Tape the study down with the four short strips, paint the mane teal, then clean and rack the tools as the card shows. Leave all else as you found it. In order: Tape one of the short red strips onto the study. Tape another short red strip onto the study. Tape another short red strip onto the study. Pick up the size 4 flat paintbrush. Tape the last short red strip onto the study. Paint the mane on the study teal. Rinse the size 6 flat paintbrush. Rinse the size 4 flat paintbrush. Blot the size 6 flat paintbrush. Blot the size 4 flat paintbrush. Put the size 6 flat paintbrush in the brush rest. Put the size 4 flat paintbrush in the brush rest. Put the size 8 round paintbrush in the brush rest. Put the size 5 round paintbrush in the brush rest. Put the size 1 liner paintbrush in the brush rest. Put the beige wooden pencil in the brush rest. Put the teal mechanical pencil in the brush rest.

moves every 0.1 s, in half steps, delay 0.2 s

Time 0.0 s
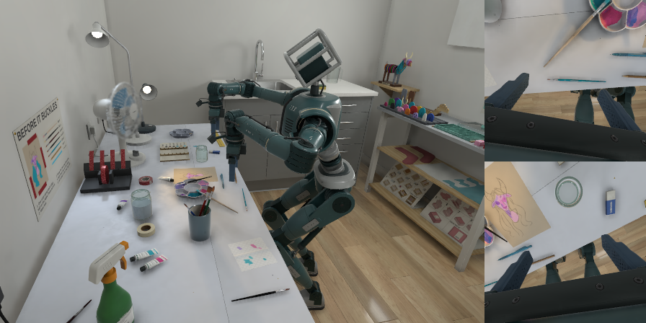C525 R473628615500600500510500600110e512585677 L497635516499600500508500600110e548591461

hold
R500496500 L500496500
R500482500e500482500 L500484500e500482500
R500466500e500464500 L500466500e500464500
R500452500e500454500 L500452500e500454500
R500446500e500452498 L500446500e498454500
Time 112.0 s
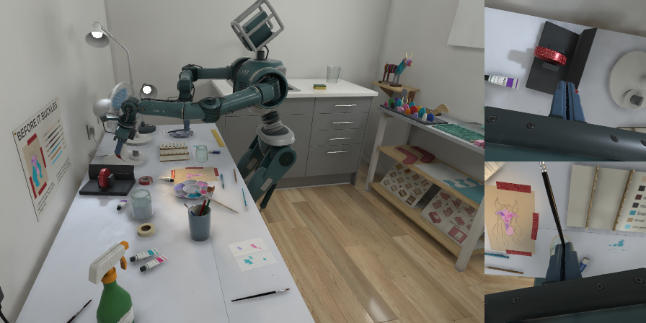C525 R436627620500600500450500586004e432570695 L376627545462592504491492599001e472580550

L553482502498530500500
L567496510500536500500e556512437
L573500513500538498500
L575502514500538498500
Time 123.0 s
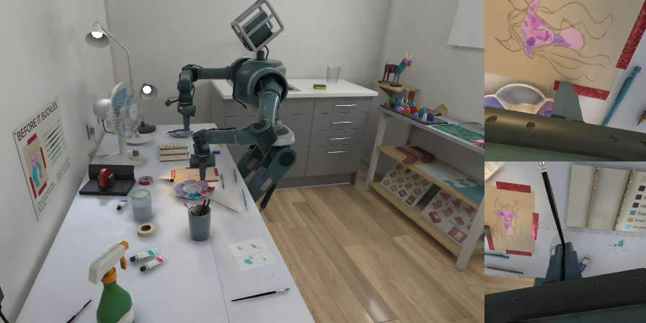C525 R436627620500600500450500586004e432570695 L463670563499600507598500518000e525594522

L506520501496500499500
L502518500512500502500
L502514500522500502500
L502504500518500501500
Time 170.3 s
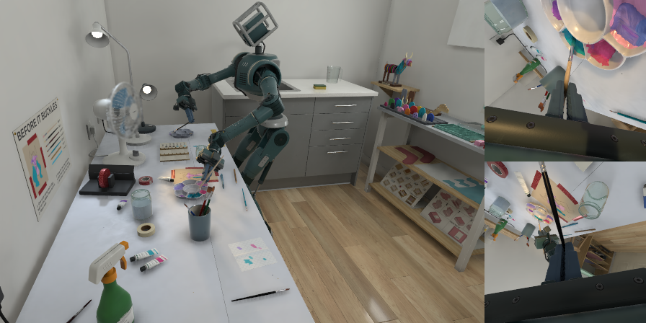C525 R441620632530564429550553569004e445591742 L468650530483547413580557515007e540584591

L506488585
L509504605
L510506608
L512506610
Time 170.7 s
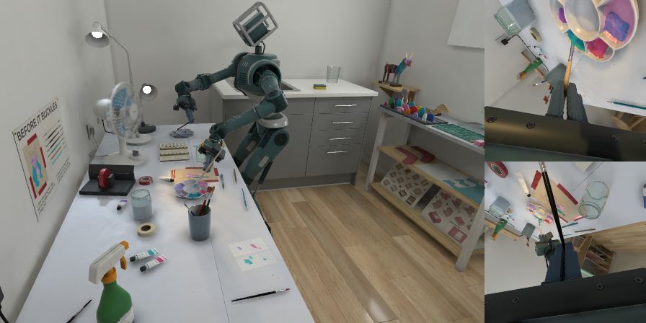C525 R441620632530564429550553569004e445591742 L469645545483547414580558515007e543580590

L512508610
L510508610498500498500
L509510601e479530504
L514522566
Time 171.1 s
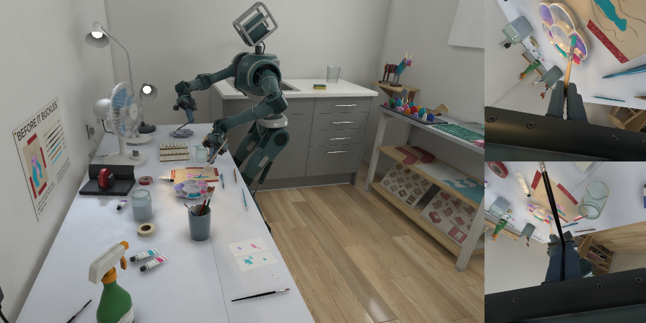C525 R441620632530564429550553569004e445591742 L471646568483547414581557515007e542583591

L517532528
L519534508
L518526503
L524514504
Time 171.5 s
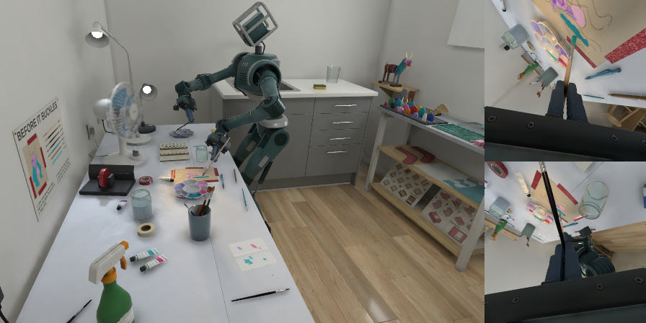C525 R441620632530564429550553569004e445591742 L475651577483547413581557515007e540587592

L533508506
L539506507
L537504507
L528494505
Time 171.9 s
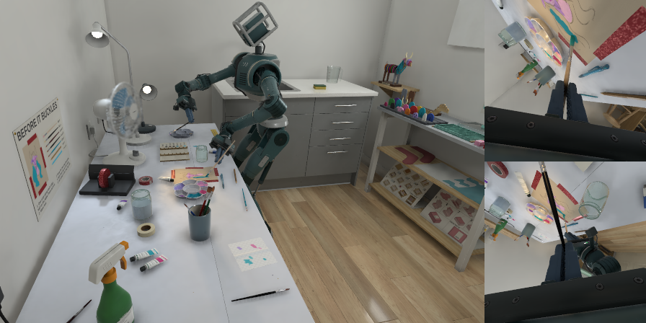C525 R441620632530564429550553569004e445591742 L480652578482546413580559514007e543585591

L508482501
L464480485
L428488472
L449502478
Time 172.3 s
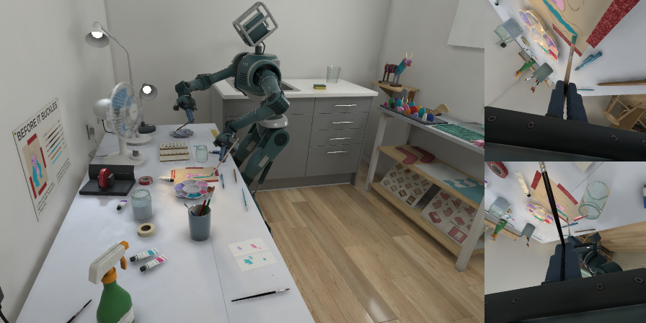C525 R441620632530564429550553569004e445591742 L481649577483547413581557515007e544583591

L493512495
L516518503
L520518504
L522512504
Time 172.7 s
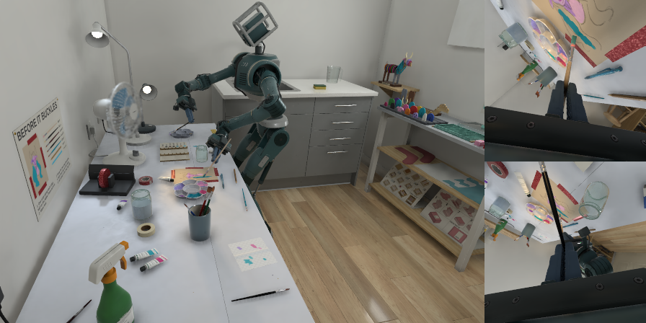C525 R441620632530564429549553569004e445591742 L476651575483547413581557515007e542586591

L529508506
L533506506
L534504504
L524494504
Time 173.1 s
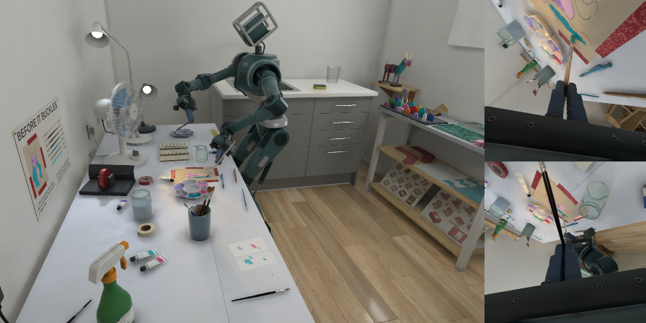C525 R441620632530564429550553569004e445591742 L481652576483546413580558515007e544584591

L513480498
L494466477
L479460449
L473472428
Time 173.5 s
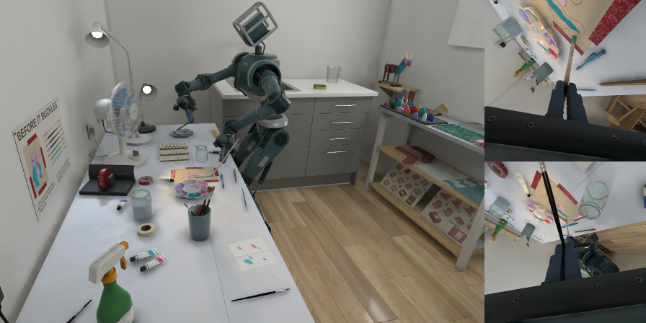C525 R441620632530564429550553569004e445591742 L483648574483547413581557515007e546579591

L469486415500500502500
L468494409
L469496407
L469496407
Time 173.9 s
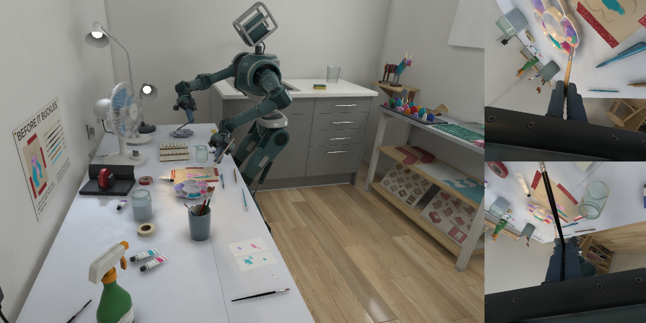C525 R441620632530564429550553569004e445591742 L477644557483547413581557515007e547576590

L469496407
L469498407
L472502413
L482520446
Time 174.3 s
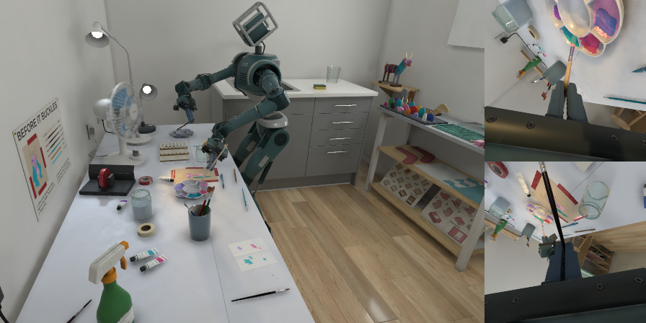C525 R441620632530564429550553569004e445591742 L471644537484547413581557515007e544579590

L492538480
L498540500
L500530502
L502516500
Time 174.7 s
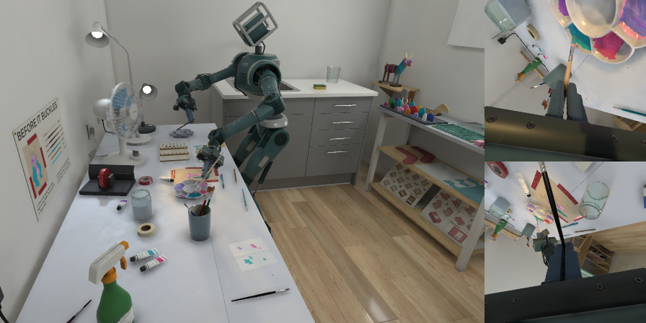C525 R441620632530564429550553569004e445591742 L468650530483547413581557515007e540585591

L500506502502500500500
hold
hold
hold
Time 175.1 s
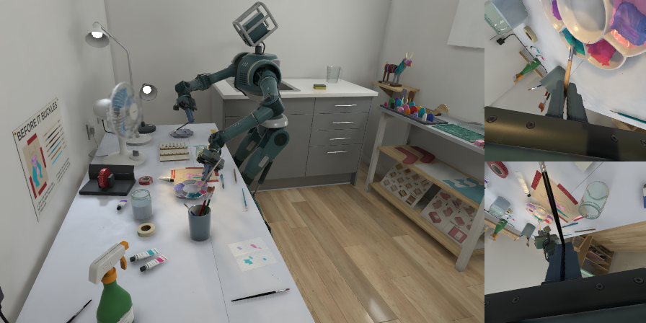C525 R441620632530564429550553569004e445591742 L468651530483546413580558515007e540586591

hold
hold
hold
hold
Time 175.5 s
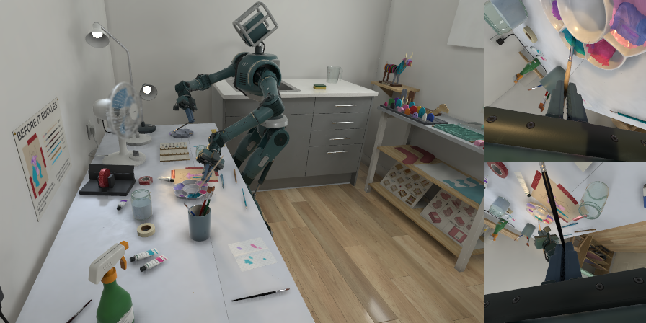C525 R441620632530564429550553569004e445591742 L468651530483547413580558515007e540586591

hold
hold
L500474502
L500450508
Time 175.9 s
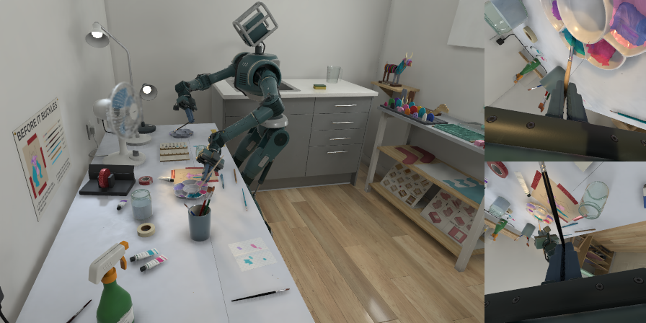C525 R441620632530564429550553569004e445591742 L468651530483547413580558515007e540585591

L504456542
L509488583
L513506602
L513506604
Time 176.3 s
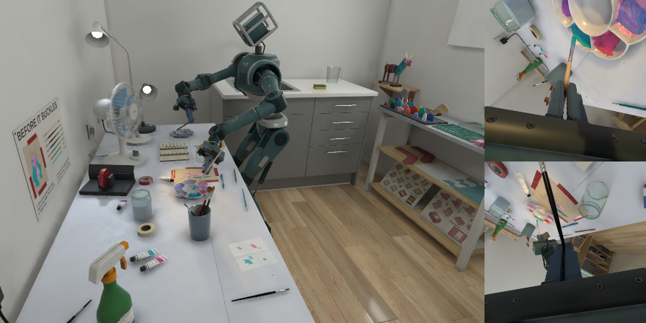C525 R441620632530564429550553569004e445591742 L469644539483547414580557515007e543580590

L513506606
L511508606
L513508606e485522503
L514510598e481526505
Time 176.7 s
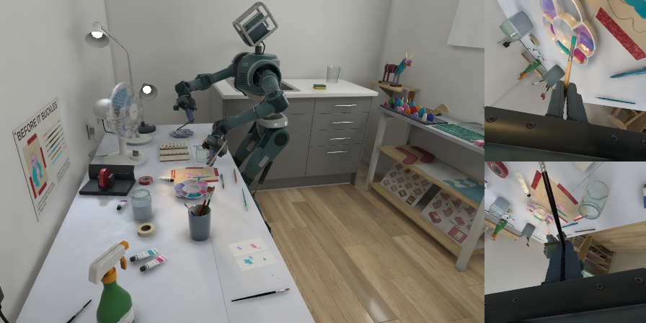C525 R441620632530564429550553569004e445591742 L471645561483547414580558515007e544581591

L514520564498500500500
L518532526
L519532506
L518526503
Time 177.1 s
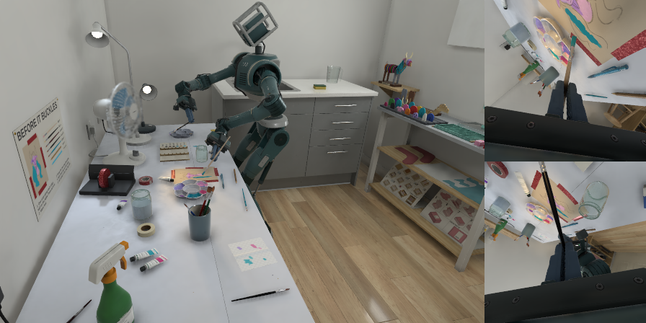C525 R441620632530564429550553569004e445591742 L475649575483547413580558515007e541586591

L520514504
L528508505
L533506506
L534504504
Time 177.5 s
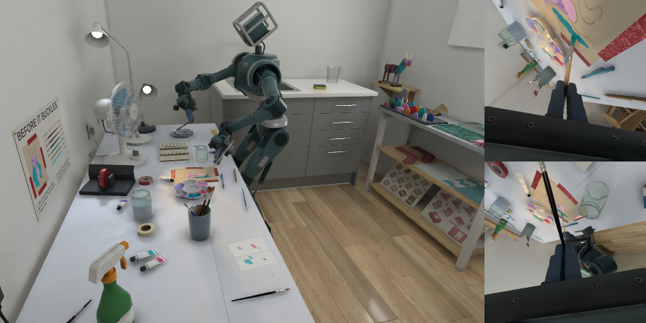C525 R441620632530564429550553569004e445591742 L479652576482546413579559514007e543585591

L524492504
L508482501
L461482501
L417490499
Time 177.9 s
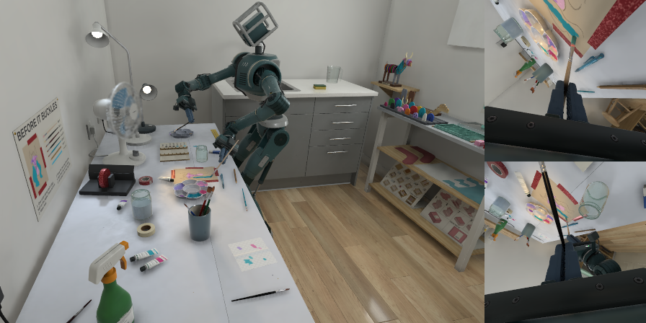C525 R441620632530564429550553569004e445591742 L483650577483547414580557515007e545582591

L394496498
L400498500
L445504502500500500500
L491510502
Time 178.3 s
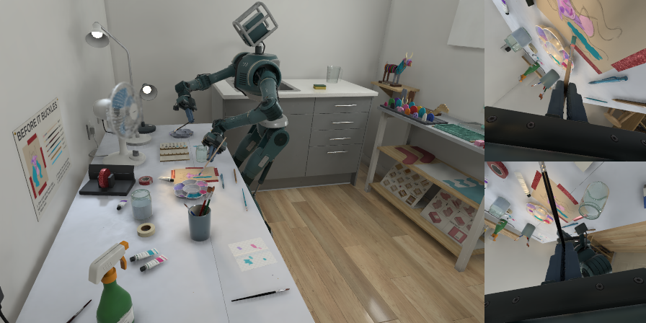C525 R441620632530564429550553569004e445591742 L464649576483547413580557516007e535593593

L518516503
L522520504
L529514508
L541508512
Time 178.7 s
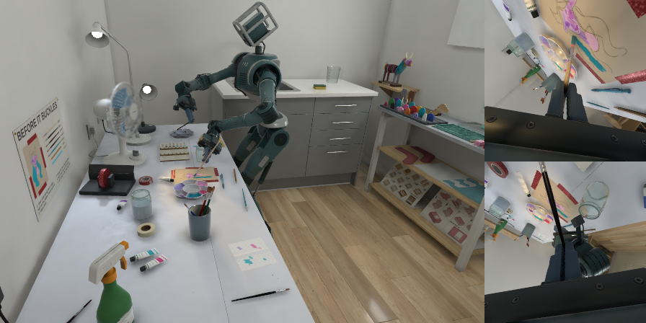C525 R441620632530564429550553569004e445591742 L464652577483546413580558515007e535594594

L549506511
L548504505
L534492502
L519480497
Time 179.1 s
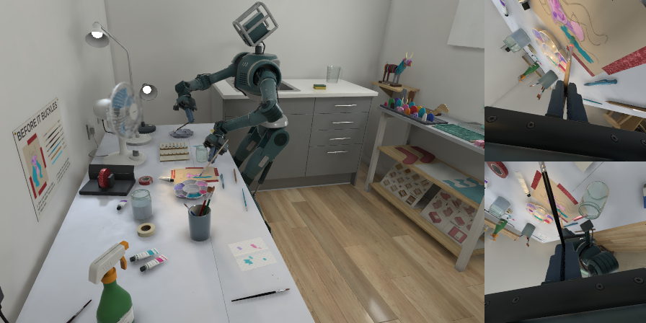C525 R441620632530564429550553569004e445591742 L473652579482546413580559515007e539591592

L499466473
L488462445
L486472422
L486484410
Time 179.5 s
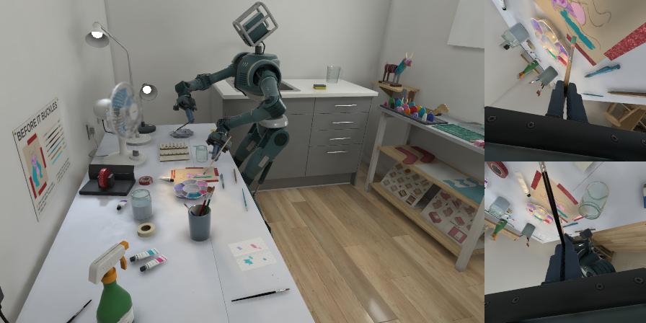C525 R441620632530564429550553569004e445591742 L474646573484547413581557516007e542585591

L486494404
L486496402
L486498400
L488498400
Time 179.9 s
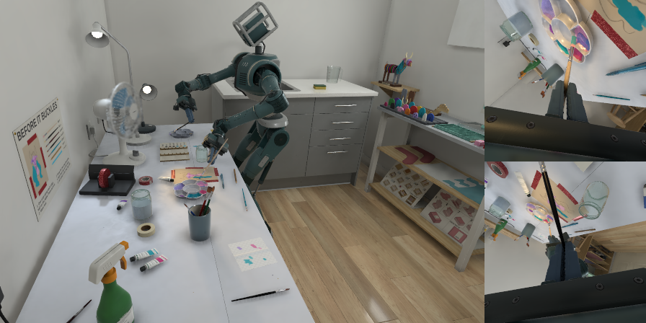C525 R441620632530564429550553569004e445591742 L471644553484547413581557516007e544580590

L486498402
L487500408
L493520442
L498538479
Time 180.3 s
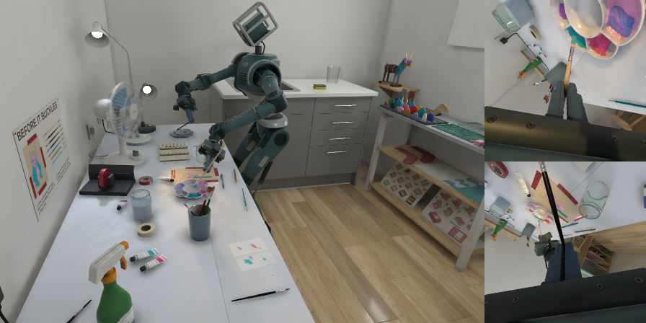C525 R441620632530564429550553569004e445591742 L469644532484547413581557516007e542581590

L500540500e486514501
L498530502500500502500e489510502
hold
L502508502
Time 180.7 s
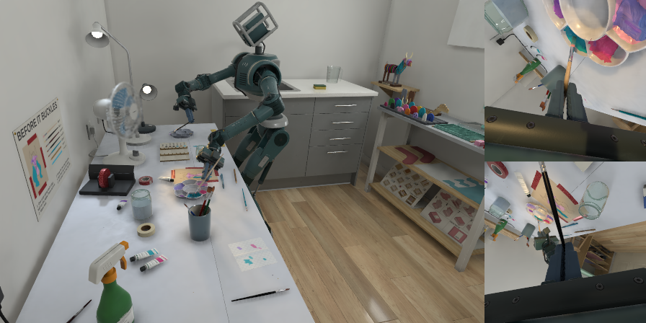C525 R441620632530564429550553569004e445591742 L468651529483547413581557515007e540585591

hold
hold
hold
hold
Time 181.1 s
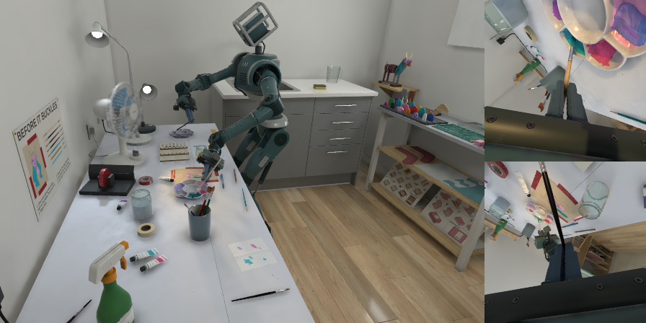C525 R441620632530564429550553569004e445591742 L468651530483546413580558515007e540585591

hold
hold
hold
hold
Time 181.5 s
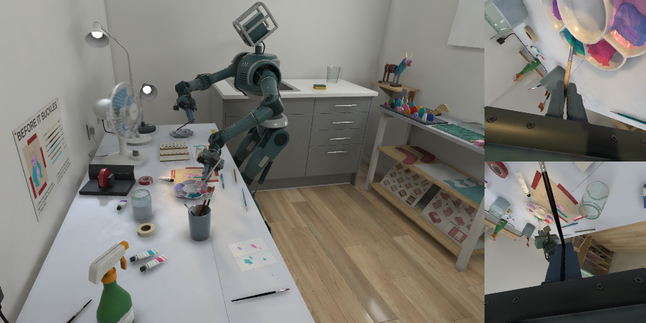C525 R441620632530564429550553569004e445591742 L468651530483546413580558515007e540585591

hold
L501472504504498499500
L499448514506496499500
L493456548
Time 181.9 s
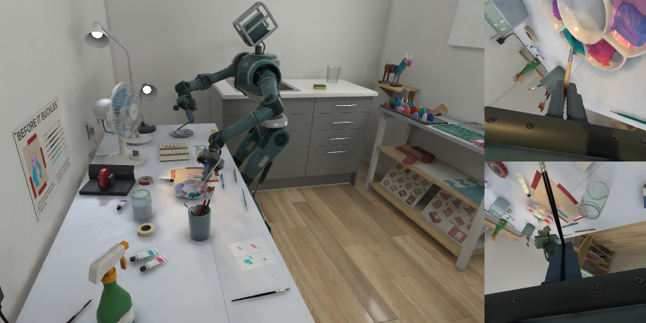C525 R441620632530564429550553569004e445591742 L468650530483547413580558516007e540584591

L490488588
L488504606
L488506610
L488508610500500498500
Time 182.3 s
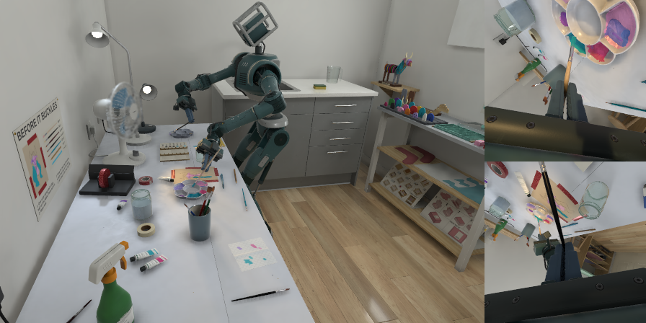C525 R441620632530564429550553569004e445591742 L466644545484548414580558518007e541582590

L488508610
L488508610
L491510604
L502520565
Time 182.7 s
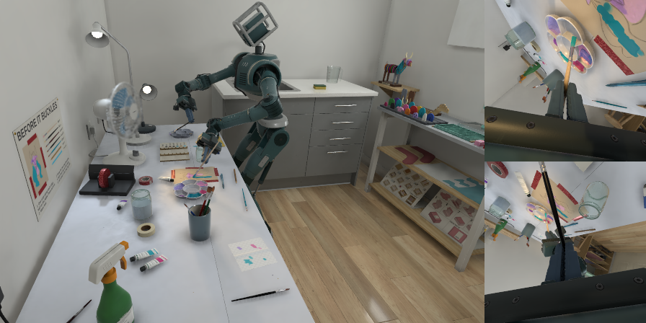C525 R441620632530564429550553569004e445591742 L464646569485549414580557518007e537589592

L512532525
L518532503
L518526503
L525512507
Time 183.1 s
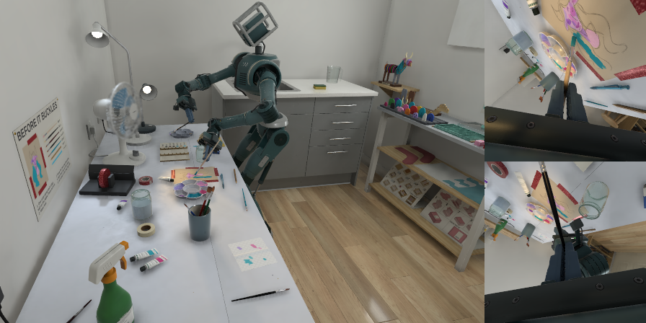C525 R441620632530564429550553569004e445591742 L465651577485549414580557518007e535594593

L535508511
L539506507
L542506504
L542504502
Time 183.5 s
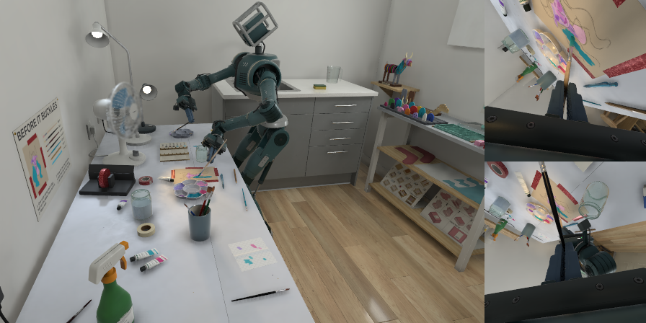C525 R441620632530564429550553569004e445591742 L471652579483548414579559518007e538592593

L542502502
L530492502501498496500
L515480497
L495466473
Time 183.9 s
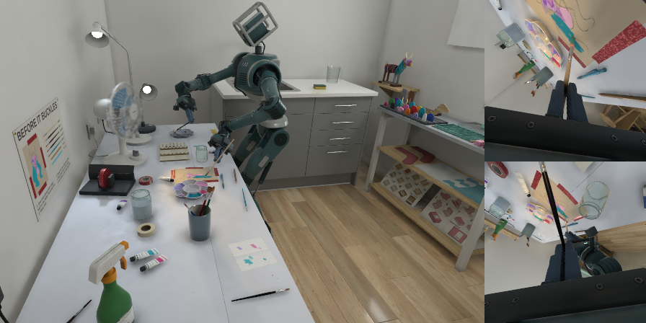C525 R441620632530564429550553569004e445591742 L479651580484549414579558518007e542587592

L484462446
L478472423
L479484408
L480494403
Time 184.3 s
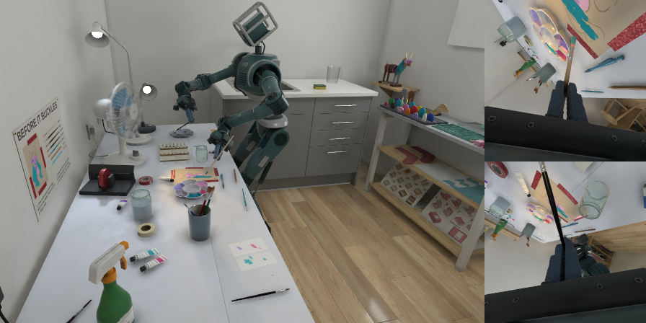C525 R441620632530564429550553569004e445591742 L476645570485548414580557519007e544581591

L480496401
L478498400
L476496400
L478498402
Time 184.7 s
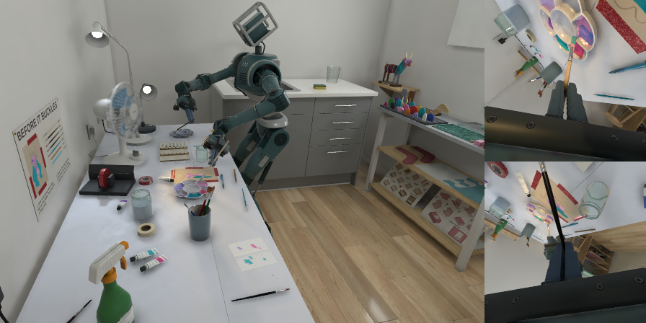C525 R441620632530564429550553569004e445591742 L472644548485548414580557518007e545579590

L479502408
L486520442
L495540481e483518503
L500540500
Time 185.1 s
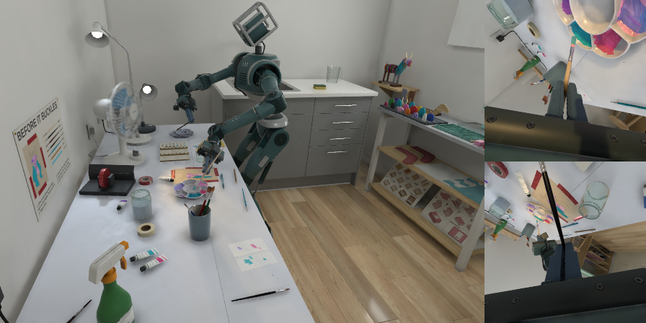C525 R441620632530564429550553569004e445591742 L468645530485548414580557518007e541583591

L500528500
L500516500
hold
L500504502
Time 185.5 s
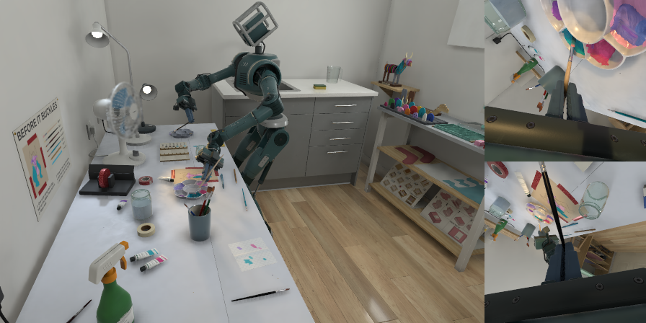C525 R441620632530564429550553569004e445591742 L468651530485548413580557518007e539585591

hold
hold
hold
hold
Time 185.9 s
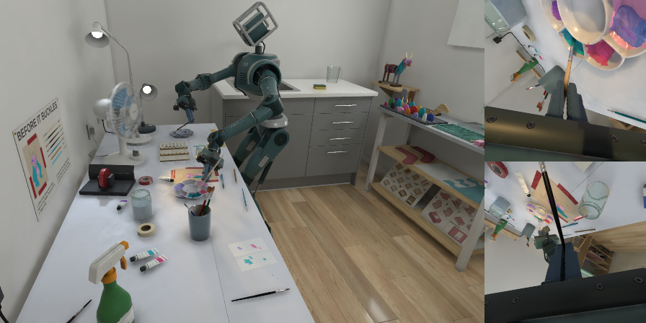C525 R441620632530564429550553569004e445591742 L468651530485548413580558518007e539585591

hold
hold
hold
hold
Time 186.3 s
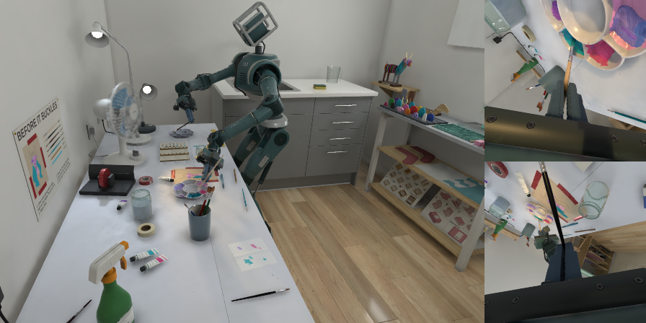C525 R441620632530564429550553569004e445591742 L468651530485548413580558518007e539585591

L500474502
L500450508
L504456545
L510488589
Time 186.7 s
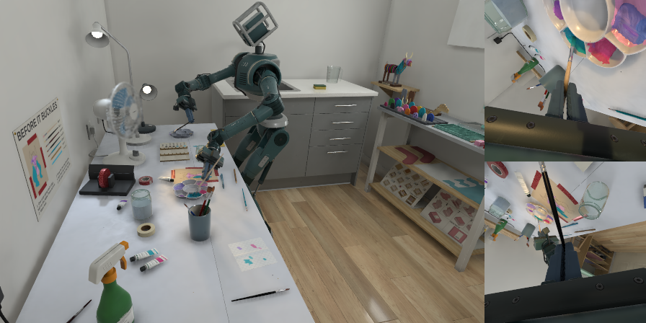C525 R441620632530564429550553569004e445591742 L468646531485548414580557518007e541582591

L512504610
L513506612
L513508614
L513508614
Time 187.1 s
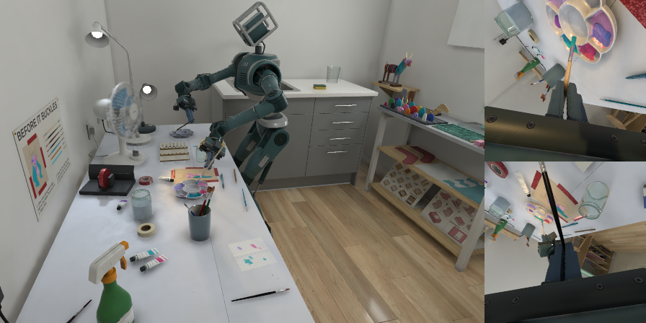C525 R441620632530564429550553569004e445591742 L470645552485548414580557518007e543580590

L513508614
L513510606
L515522570
L519534528
